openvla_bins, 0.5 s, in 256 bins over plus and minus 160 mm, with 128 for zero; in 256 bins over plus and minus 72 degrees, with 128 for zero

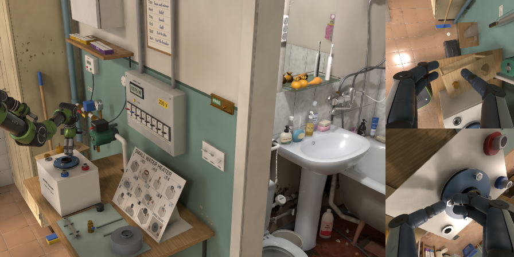R -614 133 2138, -2 100 6, 10 6 -99, 11, tips 0 -15 128, 12 14 130, -12 12 130. L -874 -7 2277, 10 73 68, 91 -34 23, 42, tips 0 30 146, 12 -28 146, -12 -29 147. Base. Camera 1207, 1 -92 -40

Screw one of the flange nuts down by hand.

128 112 121 128 128 128 27 128 128 129 128 129 129 128 129 128 128 128 128 128 128 128 85 128 128 128 128 128 128 128 128 128 128 128 128
